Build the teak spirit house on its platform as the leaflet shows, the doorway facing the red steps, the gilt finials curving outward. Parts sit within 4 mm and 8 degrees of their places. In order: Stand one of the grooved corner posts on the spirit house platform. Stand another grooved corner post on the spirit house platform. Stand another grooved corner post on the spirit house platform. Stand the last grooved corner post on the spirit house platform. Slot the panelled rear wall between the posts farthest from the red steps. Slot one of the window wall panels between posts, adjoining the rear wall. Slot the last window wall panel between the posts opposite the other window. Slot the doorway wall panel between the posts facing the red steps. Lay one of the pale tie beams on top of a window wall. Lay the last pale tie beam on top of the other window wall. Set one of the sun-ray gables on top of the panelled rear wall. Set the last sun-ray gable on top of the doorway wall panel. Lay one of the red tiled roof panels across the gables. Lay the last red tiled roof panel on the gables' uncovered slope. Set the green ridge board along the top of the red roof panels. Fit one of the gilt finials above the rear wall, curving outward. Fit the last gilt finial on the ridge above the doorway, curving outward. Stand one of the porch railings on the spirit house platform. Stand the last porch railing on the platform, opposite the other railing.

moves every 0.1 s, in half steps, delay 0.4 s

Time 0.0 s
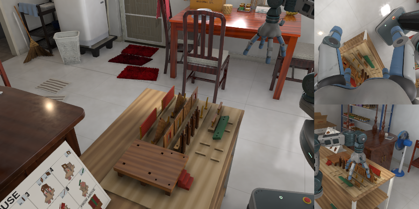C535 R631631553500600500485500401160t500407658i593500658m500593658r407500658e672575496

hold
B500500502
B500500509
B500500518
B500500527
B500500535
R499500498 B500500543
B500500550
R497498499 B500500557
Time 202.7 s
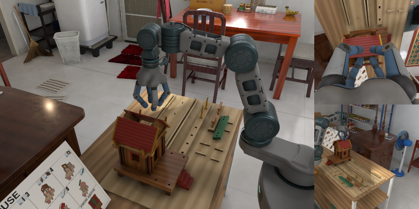C535 R492634449500600500519500402031t500475658i525500658m500525658r475500657e559578432

R596552550498538496500
R600558548498540496500
R600560548498542496500
R598560549497542495500
R598560549497542495500
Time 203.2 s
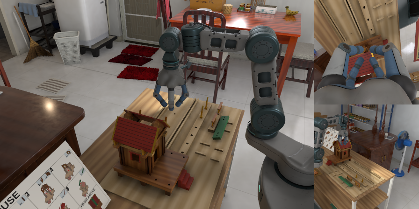C535 R511642459502600499493499400031t500475658i525500658m500525658r475500657e577574440

R597562547497542495500
R597562547497540495500
R597564547498540496500
R595564548498542496500
R597564547498542496500
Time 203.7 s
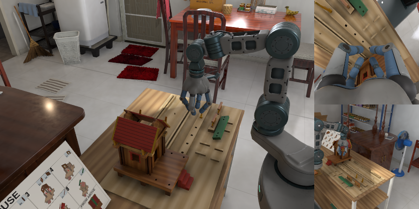C535 R538659471505600496455498411031t500475658i525500658m500525658r475500657e595572442

R595564548499542494500
R595564546504540489500
R591564544507538486500
R583562541508536483500
R570552536508530485500
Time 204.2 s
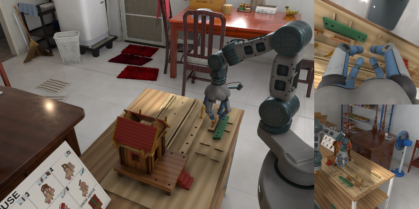C535 R564677484506599491425498434031t500475658i525500658m500525658r475500657e603572447

R549538525507520490500
R529524515503512496500
R511512506501506497500
hold
hold
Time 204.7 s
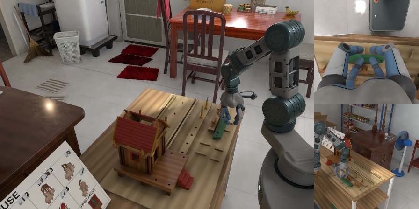C535 R586692495515599492408511462031t500475658i525500658m500525658r475500657e602574458

hold
Rt500491500i509500500m500509500r491500500
Rt500479500i521500500m500521500r479500500
Rt500470500i532500500m500532500r469500500
Rt500464500i537500500m500537500r463500500
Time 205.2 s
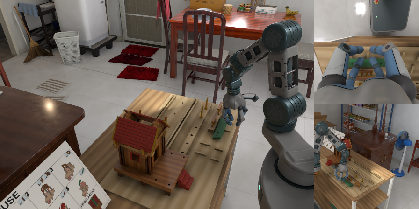C535 R589695496516598492407512466031t500475658i525500658m500525658r475500657e602575461

Rt500462499i539500499m500539499r461500499
Rt500470499i531500499m500532499r468500499
Ri520500499m500520499r480500499
hold
hold
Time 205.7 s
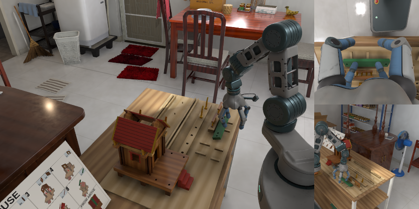C535 R588695496516598492407512465101t500439658i559500658m500559659r441500658e601575461

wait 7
R500506500
R498520501
R498530501
R498530501
R500526500
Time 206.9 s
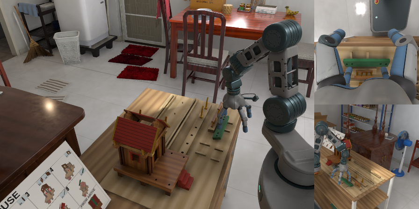C535 R588695496516598492407512465150t500415657i585500658m500585658r415500657e601575461

R504516498
R509506496
R514500491
R519500489500500500500
R522500490
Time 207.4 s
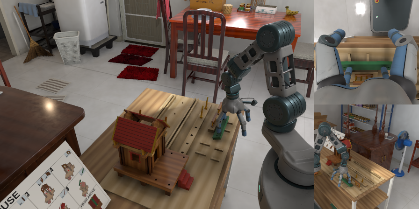C535 R588701496516598492407513465150t500415657i585500658m500585658r415500657e598578466

R524500489
R520500491m500498500r502500501
R518498492
R514492493m500497500
R509484496m500499500
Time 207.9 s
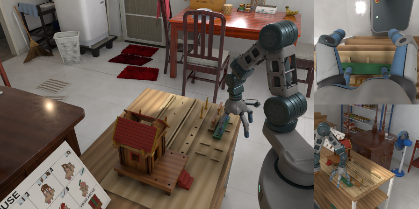C535 R592702494515599493407512465152t500415657i585500658m500586657r414500657e601577465

R504476498
R502476499m500501500
R500486500r499500500
hold
hold
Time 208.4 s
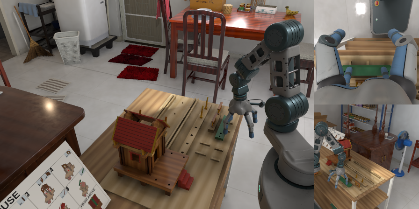C535 R596700492515599493407512465150t500415657i585500658m500584657r416500658e604575462

hold
R504482498
R505464497
R495464503
R481478511
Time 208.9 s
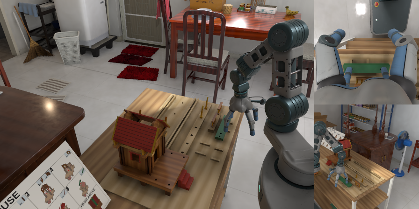C535 R596697492516598493407512465151t500415657i585500658m500585657r415500658e606574459

R477506513
R484524508
R493520503
hold
R500500500
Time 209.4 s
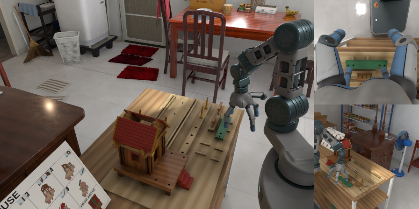C535 R595690493516599493407512465151t500415657i585500658m500585657r415500658e608573455

hold
R500504500
R499516498
R499528498
R500532500
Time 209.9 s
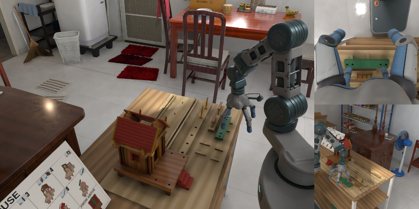C535 R593693494516598493407512465151t500415657i585500658m500585657r415500658e605574458

R500530500
R504520498
R507512497
R513506494
R516502492r501500500
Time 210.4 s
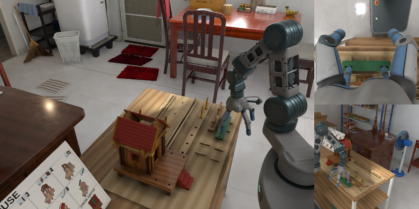C535 R592699494516598492407512465151t500415657i585500658m500585657r415500658e602576462

R514496493r502500500
R510488493m500499501
R505478496
R502474499
R503484501
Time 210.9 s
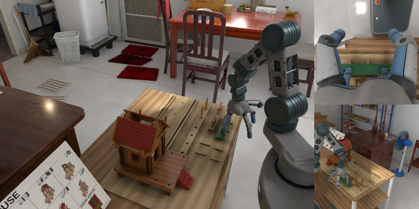C535 R595702493515599493407512465152t500415657i585500658m500586657r413500657e602576464

R500494500
hold
R500500500
hold
hold
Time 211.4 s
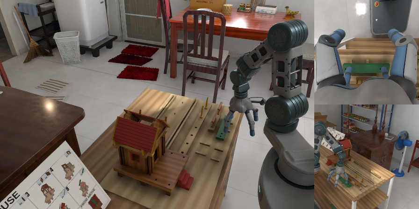C535 R596697492516599493407512465151t500415657i585500658m500585658r415500657e605574459

hold
R501500502
hold
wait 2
R507484497
R513466494
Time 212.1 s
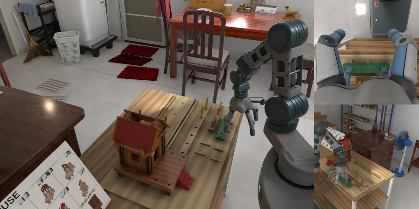C535 R596697492516598493407512465151t500415657i585500658m500585658r415500657e605574460

R508456494
R499458498
R484480508
R474506515
R477528513
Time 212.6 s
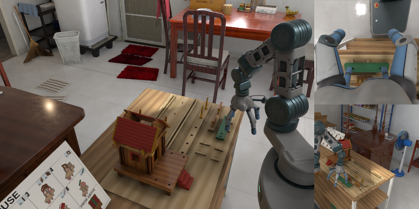C535 R598693492516599493407512466151t500415657i585500658m500585658r415500657e608573456

R487534506
R496522502
hold
R500500500
hold
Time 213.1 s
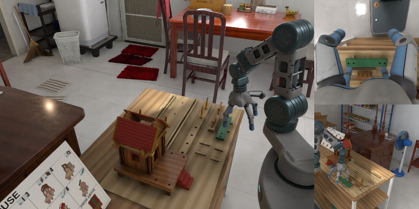C535 R594691494516598492407512465151t500415657i585500658m500585658r415500657e607573456

R500502500
R500514500
R499528498
R499532498
R499528498
R504520498
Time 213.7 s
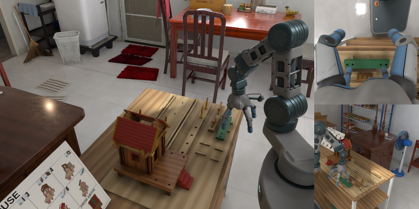C535 R593694494516598493407512465151t500415657i585500658m500585658r415500657e605574458

R507512497
R513506494
R514502493
R514496493m500499500
R511488495
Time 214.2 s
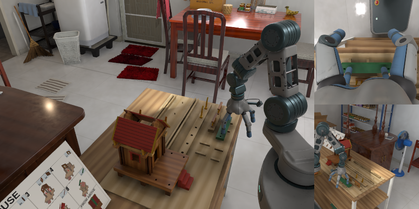C535 R594701494516598492407512465151t500415657i585500658m500585658r415500657e602576464

R505478497
R502474499
R500482500
hold
hold
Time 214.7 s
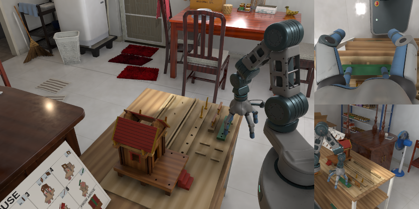C535 R597700492515599493407512465151t500415657i585500658m500585658r415500657e604575462

R500500500
R500496500t500506500i494500500m500495500r507500500
R495484504501500502500t500512500i488500500m500489500r513500500
R487472510502500504500t500512500m500489500r513500500
R477470517503500505500t500512500i489500500m500489500r512500500
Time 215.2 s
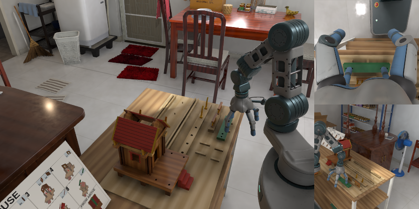C535 R597697492516598493407512465150t500415657i585500658m500585658r415500657e606574459

R469476523504498509500t500512500i489500500m500489500r512500500
R465488530505498511500t500512500i489500500m500489500r512500500
R467500529505500511500t500512500i489500500m500489500r512500500
R468510526505500511500t500512500i489500500m500489500r512500500
R471516522505500511500t500512500i488500500m500489500r512500500
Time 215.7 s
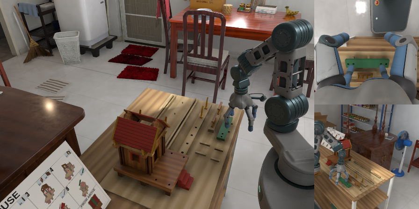C535 R594692494513599494407510466126t500428657i573500658m500574658r428500657e608573456

R475522518504500509500t500505500i488500500m500488500r510500500
R481526516503502507500t500505500i495500500m500490500r505500500
R485526511i495500500m500495500r504500500
R492524506i496500499m500497499r503500499
R496514502501500502500t500507499i488500498m500491498r511500498
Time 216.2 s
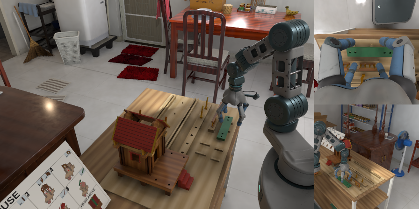C535 R585692501504600498406503465091t500448658i557500658m500558658r446500657e606574459

Rt500501500i498500500m500499500r501500500
Rt500499500r498500501
R500500500
R500502500
R500510500r499500500
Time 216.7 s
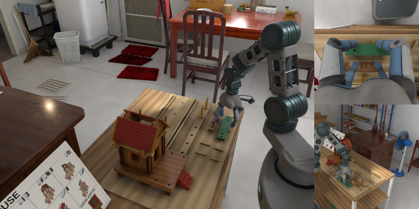C535 R582699504500600500406500466075t500453657i547500657m500547657r454500657e603576465

R499518498
R500526500
R500530500
R500528500
R500522500
